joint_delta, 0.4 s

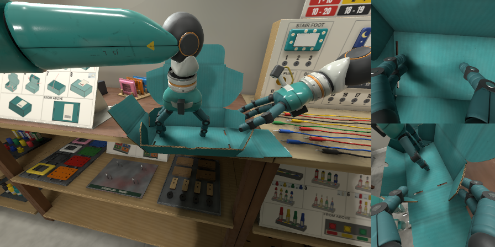R joints 57 55 -53 78 123 -55 31, 535 -136 901, 11 80 -59, 95 -25 -17, 96, tips 0 -57 146, 12 58 146, -12 55 147. L joints 74 27 -64 82 -125 86 -23, 534 30 861, 28 3 -96, -1 -100 -3, 100, tips 0 59 145, 12 -58 147, -12 -58 147. Torso joints 486. Base. Head 3 29. Camera 198 4 1070, 88 4 -48, 5 -100 0

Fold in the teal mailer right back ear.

R547475451529461542577498t500499500i500496500m500500500 L495498495493495493499503t500502500i500500500m500501500 B500500500
